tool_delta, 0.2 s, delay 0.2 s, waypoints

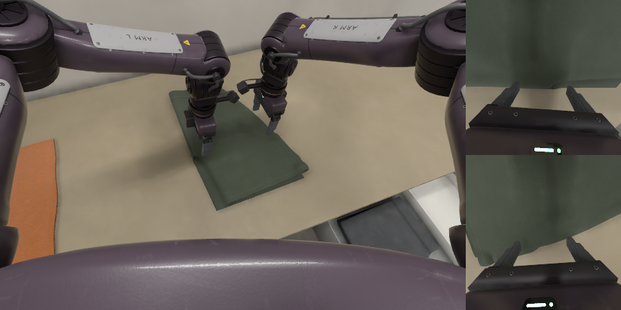R 96 562 452, -8 100 -3, -35 0 94, 94. L -99 563 379, -16 99 -6, 35 0 -94, 97. Base. Head 0 60. Camera 829, 0 87 49, 100 0 0

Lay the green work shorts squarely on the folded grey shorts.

R500500503 L500501503500500499500 B500499500 E499500
